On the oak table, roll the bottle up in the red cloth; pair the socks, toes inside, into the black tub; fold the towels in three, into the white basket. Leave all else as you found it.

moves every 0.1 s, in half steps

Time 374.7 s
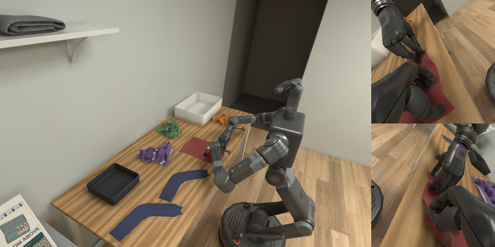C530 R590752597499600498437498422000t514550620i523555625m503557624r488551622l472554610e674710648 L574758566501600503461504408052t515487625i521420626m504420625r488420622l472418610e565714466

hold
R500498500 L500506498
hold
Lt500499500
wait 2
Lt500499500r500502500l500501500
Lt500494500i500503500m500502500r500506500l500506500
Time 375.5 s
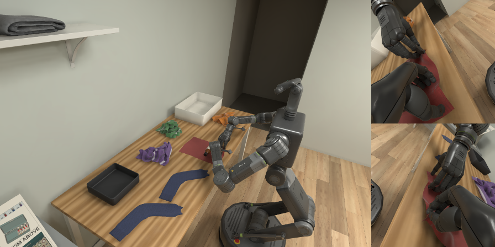C530 R590752597499600498437498422000t514550620i523555625m503557624r488551622l472554610e674710648 L574758566501600503461503408052t515487624i521420626m504420625r488421622l472418610e565714467

L502504500t500498500i500502500r500502500l500501500
Lt500493500i500504500r500504500l500504500
Lt501478496i500510498m500505499r500503500l500503500
Lt500497500i500502500m500501500r500501500l500501500
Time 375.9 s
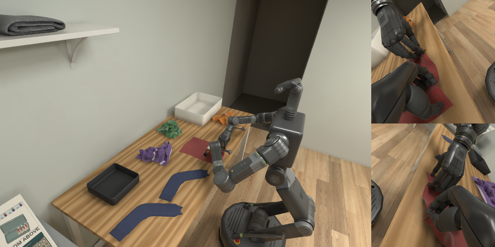C530 R590752597499600498437498422000t514550620i523555625m503557624r488551622l472554610e674710648 L574758566501600503461503408035t515476623i521428625m504424625r488426622l472423610e565715467

Lt501489498i500507499m500505499r500504500l500505500
Lt500509502i500496501m500501501r500499500l500499500
Lt500506501i500499500m500502500r500500499l500501500
L500502500r500499500
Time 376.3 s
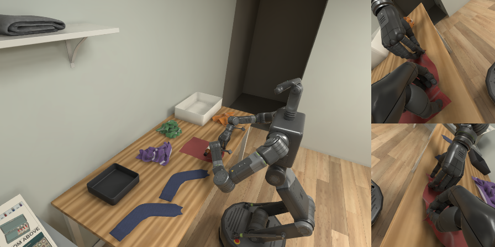C530 R590752597499600498437497422000t514550620i523555625m503557624r488551622l472554610e674710648 L574758567501600503461504408036t515477624i521426625m504426625r488426621l472424610e565715467

Lt500503501i500502500m500503500r500502500l500502500
Lt500496500m500501500r500505500l500505500
L500504498t501486497i500507499m500503499
Lt502476493i500512497m500506498r500504500l500504500
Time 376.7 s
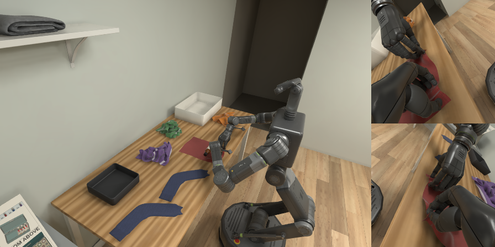C530 R590752597499600498437498422000t514550620i523555625m503557624r488551622l472554610e674710648 L574759567501600503461503408025t516470623i521431625m504428625r488430621l472428610e565715467

Lt500502501i500501500m500502500r500499500l500499500
Lt499504502i500500501r500504500l500503500
L502498500t499501501i500501500m500501500r500504500l501504500
Lt500493498i500505499m500503499r500505500
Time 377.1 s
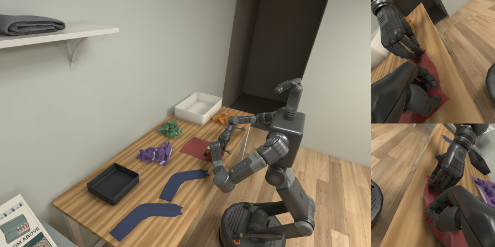C530 R590752597499600498437497422000t514550620i523555625m503557624r488551622l472554610e674710648 L574759567501600503461504408018t516466622i521435624m504431624r488434622l472432610e565715467

Lt500494499m500503500r500503500l500503500
Lt500500501i500501501r500502500l500502500
Lt500502501i500500501m500501501r500502500l500502499
L500500500t500501500i500501500m500502500r500503500l500503499
L500500500t500498500i500502500m500503500l500503500
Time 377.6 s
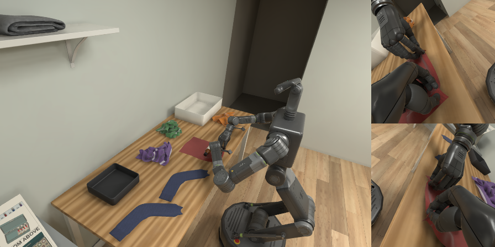C530 R590752597499600498437498422000t514550620i523555625m503557624r488551622l472554610e674710648 L574759567501600504461504408011t516463622i521438624m504434624r488438622l472436609e565715467

Lt500498500m500502500r500502500
L500500500t500496499i500502500m500502500
Lt501488496i500507498m500505499r500502500l500502500
L502500500t502484494i499510497m500506498
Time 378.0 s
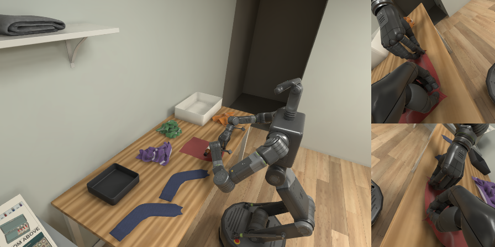C530 R590752597499600498437497422000t514550620i523555625m503557624r488551622l472554610e674710648 L574759567501600504461504408002t516457621i521442624m504438624r488440622l472438609e565715467

L502500500t502482492i499511496m500506498r500502500l500502500
Rt506528482 Lt502487494i499509497r500502500l500502500
Lt502491496i500508497
Lt502486494i500511497m500505499
Rl501499500 L500500500r500501500l500501500
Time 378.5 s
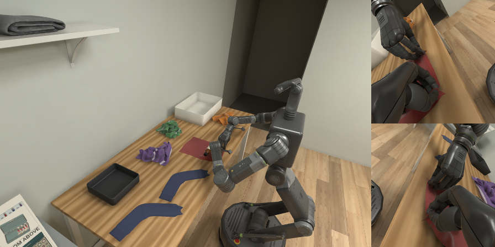C530 R590752597499600498437497422000t514551620i523555625m503557625r488551622l472554610e674710648 L575759568501600504461504408000t516454620i521441624m504440624r488442622l472440609e565715468

Lt504475486i499518493m501508497r500501500l500501500
Lm501508497r500502500l500502500
Lt504475486i499520492m501508497r500502500l500502500
Lt505473484i499522491m500509497
Lt505473483m500510496r500502500l500502500
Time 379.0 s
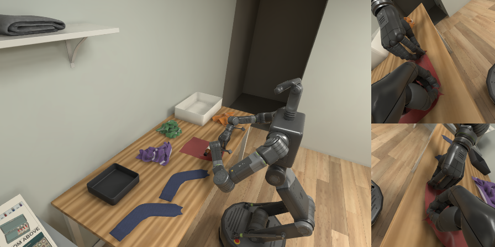C530 R590752597499600498437497422000t514551620i523555625m503557625r488551622l473553610e674710648 L575759568501600504461504408000t515452620i522441625m504442624r488444621l472442609e565715468

L502502500t505472483i497523490r500502500
Lm501511496l500502500
Lt507472482i501524489
L500502498i497524489m501511495r500502500l500502500
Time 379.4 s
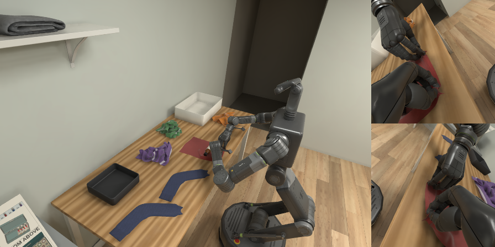C530 R590752597499600498437497422000t514551620i523555625m503557625r488551622l473553610e674710648 L575759568501600504461504408000t515451620i523442625m503442625r488446621l472444609e565715468

Lt505472482m501511495
hold
Li498525489
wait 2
R500496500 L498496498t506471482m501512495r500501500
R498494500 L498488498
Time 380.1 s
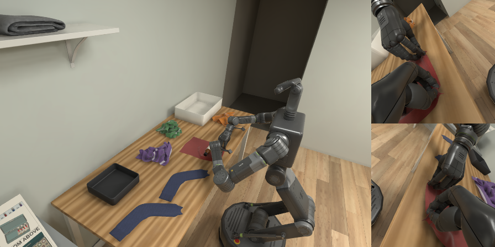C530 R590752597499600498437497422000t514551620i523555625m503557625r488551622l473553610e674710648 L575758568501600504461504408000t515451620i522442626m503443625r488447622l472446609e565715468

R496492500 L496476500t506471481i497525488l501501500
R496490502 L494470500t506470481i497526488r500501500
R496490502 L494468502
R496488502 L494470502m502512494
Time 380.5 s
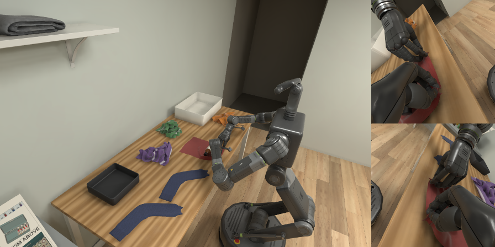C530 R589750597499600498437497422000t514551620i523555625m503557625r488551622l473553610e674710648 L574754569501600504461504408000t515451620i522442626m502443625r488448622l473447609e563713469

R494488502 L492472504r500501500e486482506
R490484504 L490472504
R488482506 L488474506t506470480
R486480506 L486474506
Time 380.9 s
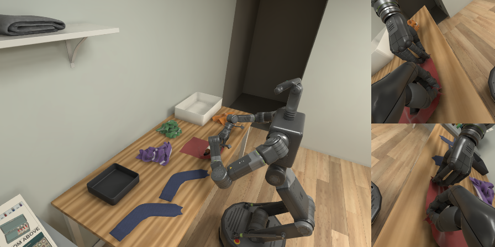C530 R587748598499600498437498422000t514551620i523555625m503557625r488551622l473553610e672709649 L572749570501600503461504408000t515451621i522442626m503443625r488449622l473447609e561710470

R484478508 L482476508
R484476508 L482476508
R482478508 L482478508
R482480508 L480480508
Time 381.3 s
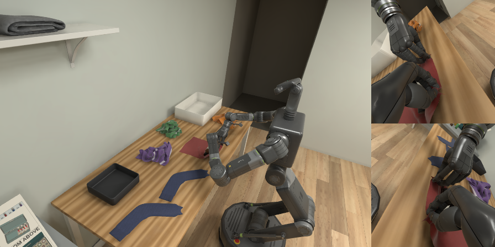C530 R584744600499600498437498422000t514551620i523555625m503557625r488551622l473553610e669708649 L568745572502600503461504408000t515451621i522442626m503443625r488449622l473447609e559708472

R480480510 L478480510
R480480512 L478482510
R476480513500500498500 L476482513498500498500
R474482513 L474482513
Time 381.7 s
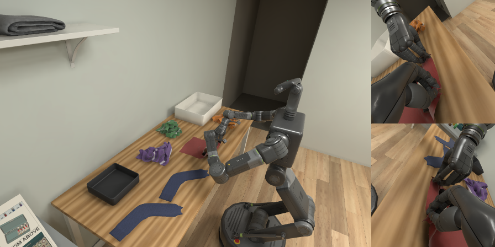C530 R580741603499600498437498422000t514551620i523555625m503557625r488551622l473553610e665706649 L564741574502600503461504408000t515451621i522442626m503443625r488449622l473447609e558707476

R472482513498500496500 L472482515498500496500
R474484515498500496500 L472484515498500496500
R474486515498500496500 L474488515498500496500
R474490515498500496500 L474492513498500496500
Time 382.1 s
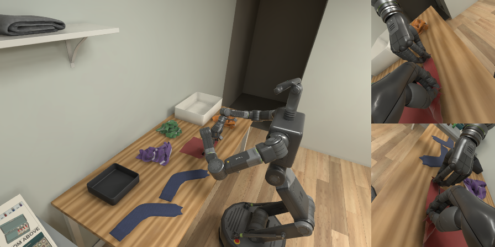C530 R575738605502600496437498422000t514551620i523555625m503557625r488551622l473553610e659705648 L559739577505600501461503408000t515451621i522442626m503443625r488449622l473447609e557705480

R472494513498500496500 L474496513498500496500
R474500513 L474498513498500496500
R474504513498502496500 L474502513498498496500
R474504515498502496500 L476504513498500496500
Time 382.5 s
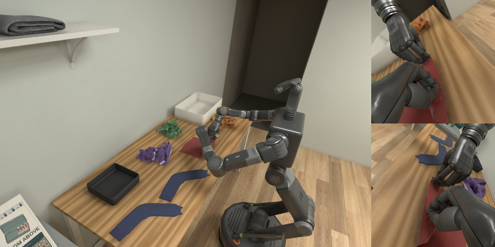C530 R569738608505600495437499422000t514551620i523555625m503557625r488551622l473553610e654704647 L554739580508600500461503408000t515451621i522442626m503443625r488449622l473447609e556703485

R474506515498500496500 L476506513498500496500
R476508513498500496500 L476508513498500496500
R476510513498500496500 L478508510498500496500
R478510510498500496500 L480510510498500496500
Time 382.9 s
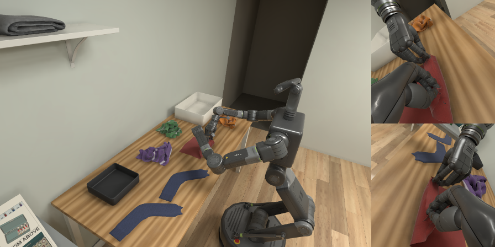C530 R564740611508599493437499422000t514551620i523555625m503557625r488551622l473553610e649704644 L549741582511599498461503408000t515451621i522442626m503443625r488449622l473447609e556703490

R480514510498500496500 L480510510498500496500
R480516510498500496500 L478514508498500496500
R480520510498500494500 L480516508498500496500
R482520508 L482520508498500496500
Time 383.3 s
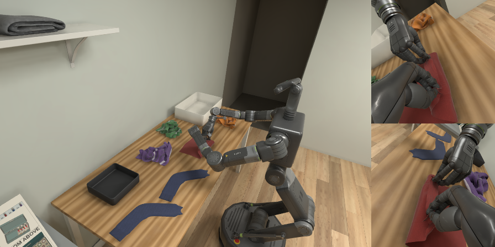C530 R560743613511599491437500422000t514551620i523555625m503557625r488551622l473553610e644704642 L545744584514599497461502408000t515451621i522442626m503443625r488449622l473447609e556702494

R486520506498500496500 L486518508498500496500
R488518506 L490516504498498496500
R494510504500500498500 L496508502
hold
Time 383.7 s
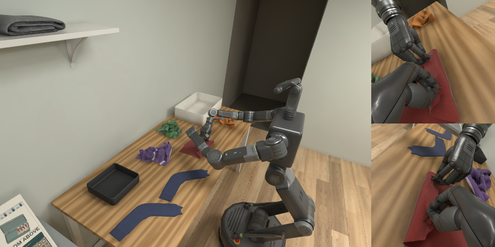C530 R558747615513599490437500422000t514551620i523555625m503557625r488551622l473553610e641704640 L543747586517598495462502408000t515451621i522442626m503443625r488449622l473447609e557702498

hold
hold
hold
R496496502 L494496500
R492492504 L490492502
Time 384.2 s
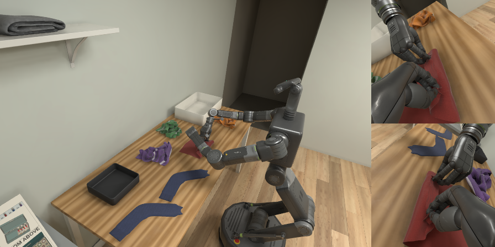C530 R558747615513599490437501422000t514551620i523555625m503557625r488551622l473553610e641704640 L542747586516599495462502408000t515451621i522442626m503443625r488449622l473447609e557702498

R488490506 L486488502
R490488508 L488490502t506470481
R494492506t505519489i497483492m501491496r500501500l500502500 L492492500t504479488i497520491m501509496r500499500l500499500
R498494504t502500500i498495498m501497499r500505500l500505500 L496494500t502498499i498509497m501503499r500495500l499495500
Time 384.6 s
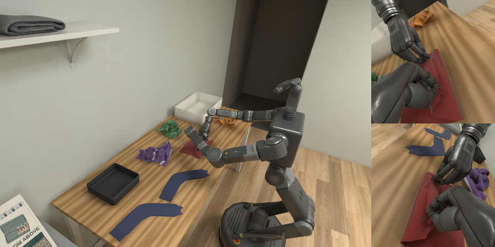C530 R555745616513599490437501422000t514551620i522555625m503557625r488551622l473553610e639702639 L540746587517599495462502408000t514451621i521441626m503443625r488449622l473447609e557701500

R500496502t501485504i499504500m501502500r500509500l500507500 L496494498t501514503i500500499m501498500r500492500l499492500
R500494502t502483504m501501500r500507500 Lt502515504l500494500
R500496502t502478504i500507500m501505500r500508500l500508500 L498496498t502519503i501495499m501494499r500492500l500493500
R500496500t501490502i500504501m500502501r500502500l500504500 Lt501509502i500497500m500497500r500497500l500497500
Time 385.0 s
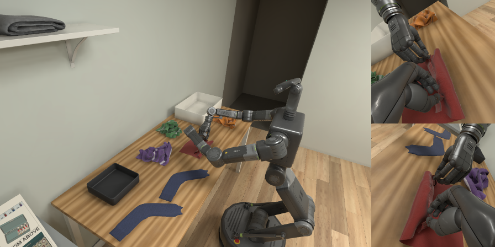C530 R555745617513599490437501422010t515535624i521559625m504559625r488560621l473560610e638702639 L539745587516599495462502408009t515465624i521441625m504440625r488441622l472439609e557700501

R500496500t500493500i500506500m500507500r500506500l500507500 L500496498t500507500i500493500m500494500r500493500l500493500
Rt500499500i500502500m500503500r500503500l500504500 L500496498t500501500i500497500m500497500r500496500l500496500
R502494502t500496500i500506500m500507500r500507500l500507500 L498494496t500505500i500494501m500494501r500493500l500493500
R502494502t500499500i500502500m500502500r500503500l500503500 L498494494t500502500i500498500m500498500r500497500l500497500
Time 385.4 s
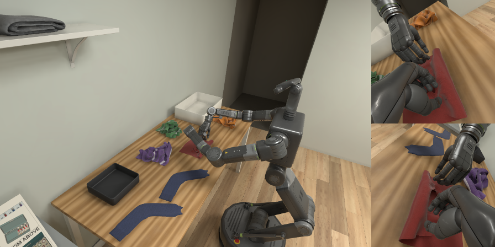C530 R555745617513599490437501422022t515528624i521565625m504565625r488565621l473567610e638702639 L539745587516599495462502408021t515471624i521435625m504435625r488434622l472433609e557700501

R504488502500504500500t500495500i500506500m500505500r500506500l500506500 L500488492t500505500i500495500m500495500r500495500l500494500
R506480502502506500500t500498500i500502500m500501500r500501500l500501500e508490512 L500482490t500501500i500498500m500499500r500499500l500499500
R510470504504512502500t500494500i500506500m500505500r500505500l500505500 L498470486t500505500i500494500m500494500r500495500l500495500
R510462506508516504500t500498500i500502500m500502500r500502500l500502500 L498462482t500502500i500498500m500498500r500498500l500498500
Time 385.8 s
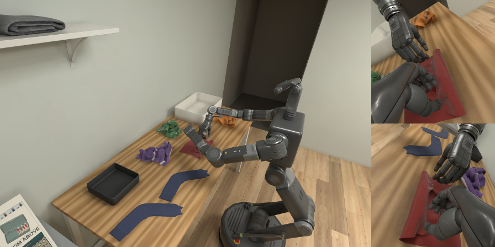C530 R556742618513599491434501425030t515525624i521570625m504569625r488570622l473572610e640700641 L538742585516599495462502408029t515475624i521431625m504431625r488430622l472428609e556699499

R512458506508522504500t500494500i500505500m500506500r500505500l500506500 L496458478t500506500i500495500m500494500r500494500l500494500
R512456504508524504500t500498500i500501500m500502500r500502500l500502499 L495460476t500502500i500498500m500498500r500498500l500498500
R512464502506526504500t500494500i500505500m500505500r500505500l500505499 L493464474t500506500i500495500m500495500r500495500l500495500
R510474500506524504500t500498500i500502500m500502500r500502500l500502500 L493472474t500502500i500498500m500498500r500499500l501499500
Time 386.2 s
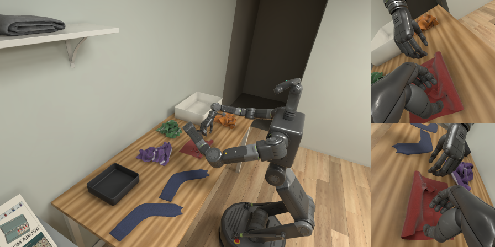C530 R558734620509599495424503435039t515520624i521573625m504574625r488574622l473576609e646699646 L537735581516599496462502408038t515480624i521426625m504426625r488426622l472424610e554697495

R508484498504524506500t500495500i500505500m500505500r500505500l500505500 L491480474t500504500i500497500m500497500r500497500l501497500e492486482
R506490494504526506500t500498500i500502500m500502500r500502500l500502500 L491488474
R504494490502528506500t500496500i500504500m500504500r500504500l500503500 L489490470500502502500i500498500m500498500r500498500l500498500
R504496486502530506500t500498500i500502500m500502500r500502500 L489492468t500502500i500498500m500498500r500498500l500498500
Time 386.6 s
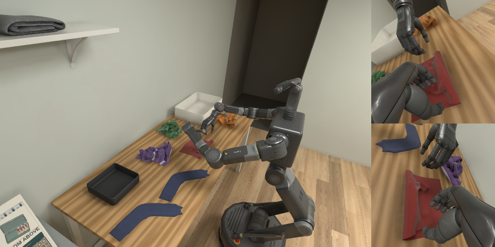C530 R559732619505600496413502450047t515516624i521578625m504578625r488578622l472580609e651699648 L535732576516599495461502408045t515483624i521423625m504423625r488423622l473421610e553695491

R502496484502530508500t500496500i500504500m500504500r500504500l500503500 L487492466500500504500
R500496482502532508500t500498500i500502500m500502500r500502500 L485492464500500504500
R500498480502534506500t500496500i500503500m500503500r500503500l500503500 L483494462502500504500t500501500
R498498478502536506500t500498500 L485494460502502504500t500501500i500499500m500499500r500499500l500499500
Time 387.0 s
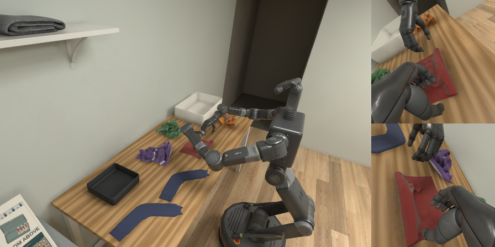C530 R558732616499600497405498469054t515513624i521581625m504581625r488582622l472584609e654701648 L532731570514599496461501408048t515484624i521422625m504422625r488421622l473419610e552695486

R495496476502538508500t500496500i500503500m500503500r500503500l500503500 L485494460502502506500
R495496474502538508500t500498500 L483494460502500506500t500501500i500499500r500499500
R497498474502536508500t500497500i500503500m500503500r500503500l501501500 L483494460502500506500
R495498474502536508500l500502500 L483496460502500506500t500501500i500499500m500499500r500499500l500499500
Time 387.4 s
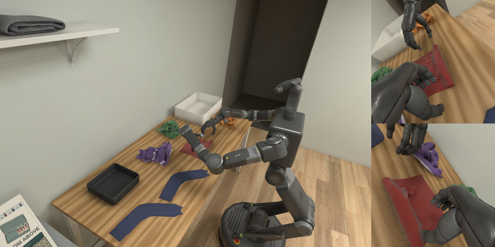C530 R557732612494600499400494494060t515510624i521584625m504584625r488585622l472587609e653705646 L528730562510599497461501408049t515485624i521421625m504421625r488421622l473419610e552695479

R495498472502536508500t500497500i500503500m500503500r500503500l501501500e482516482 L483494460502502506500
R493496474502536508500l500503500 L483494460502500506500t500501500i500499500m500499500r500499500
R495496474502536506500t500497500i500503500m500503500r500503500l500503499 L485494462500500506500r500499500
R495496474500534506500l500501500 L485496464500500506500t500501500i500499500m500499500r500499500l500499500
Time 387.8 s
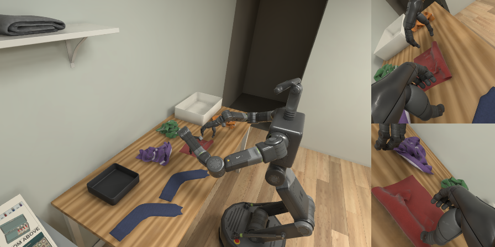C530 R555732607489599503402489517066t515507624i521587625m504587625r488588622l472590609e650708642 L525730555506600499460501408051t515486624i521420625m504420625r487420622l473418610e552695473

R495498474500532506500t500497500i500503500m500503500r500503500l500502499 L487496466502502506500
R496498478502530506500 L487498468502502506500t500502500i500499500m500499500r500499500
R496498480502528506500t500496500i500503500m500503500r500503500l499505498 L487496470502500506500
R498496482502524506500 L489496474500500504500i500499500m500499500r500499500l500499500
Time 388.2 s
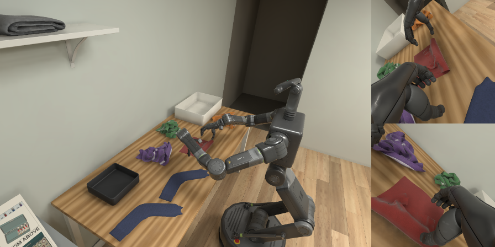C530 R554731603486599506408485537072t515504624i521590626m504590625r487591622l473589609e644712636 L521729549502600500459501409053t515488624i521419625m504419625r487419622l473417610e553695468

R500498484502522504500t500496500i500503500m500503500r500503500l499506498 L492496478500500504500r500499500
R500498488502518504500 L494496482e502492484
R500498492 L498496488500500502500
hold
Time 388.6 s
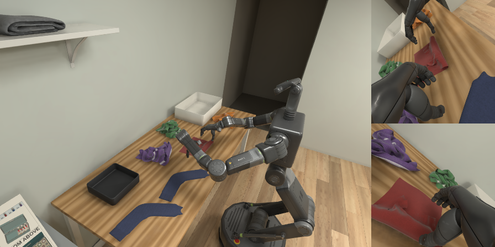C530 R553731600484598509414482547078t515500624i522593626m504593625r487593622l472595607e641714632 L520729545500600500459500409054t515488624i521419625m504418625r487418622l472416610e553693465

hold
R502498502500500500500
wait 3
R504498502 L504496502
hold
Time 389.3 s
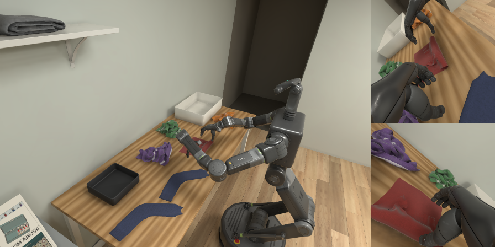C530 R553731600484598509414482547078t515500624i522593626m504593625r487593622l472595607e641714632 L520729545500600500459500409054t515488624i521419625m504418625r487418622l472416610e553693465

hold
hold
Rt501501500i500501500
Rt517507501i500509498m500504500r500501500
Rt545534495i502524492m500515500r499510499l499502499
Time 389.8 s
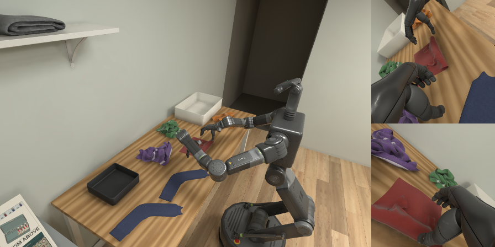C530 R553731600484598509414482547078t524503625i522598625m504595625r487594622l472595607e641714632 L520729545500600500459500409054t515488624i521419625m504418625r487418622l472416610e553693465

Rt557560478i503534485m500536495r498520496l497507497
R502498500t539579460i505539476m501552480r496540485l492519488
Rt501575455i503525482m501543478r496537482l489526480
Rt484548469i502513489m501523483r497528482l492519484
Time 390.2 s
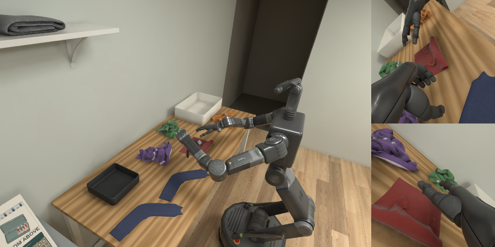C530 R553731600484598509414482547039t572590582i526639602m504649607r483636607l463615594e641714632 L520729545500600500459500409054t515488624i521419625m504418625r487418622l472416610e553693465

Rt482522487i501506493m500508492r499513488
Rt491507497r499506493
R504500500t494503499l498504494
R504516498504500508500
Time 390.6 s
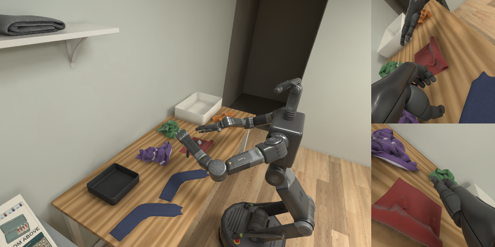C530 R553732600484598509414482547031t558603575i527643597m504653602r482644597l461619590e641714632 L520729545500600500459500409054t515488624i521419625m504418625r487418622l472416610e553693465

R506534494508500518500
R508552490515500528500t500501499
R510560490517500534500t499501499e546538493
R510568488519500534500t501500499e548540489
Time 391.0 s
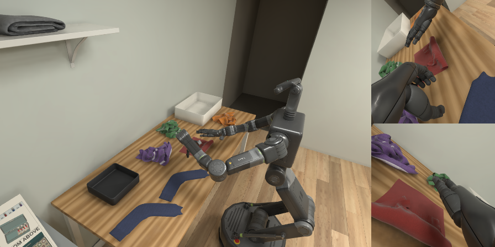C530 R554742599467593518419462545030t556604574i527643597m504653602r482645597l461620588e648720631 L520729545500600500459500409054t515488624i521419625m504418625r487418622l472416610e553693465

R510570488517500532500t500500499e544538483
R508566490515500526500t500501500e536534479
R508556492510500520500e526526481
R506544494506500512500
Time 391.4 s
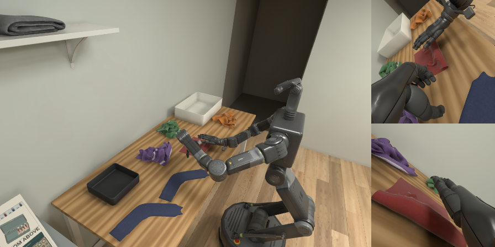C530 R554754597453584526426446541029t556604574i527643597m504653602r482645597l460621588e655726628 L520729545500600500459500409054t515488624i521419625m504418625r487418622l472416610e553693465

R506536494
R506528498t501500500
R506526498
R504522498
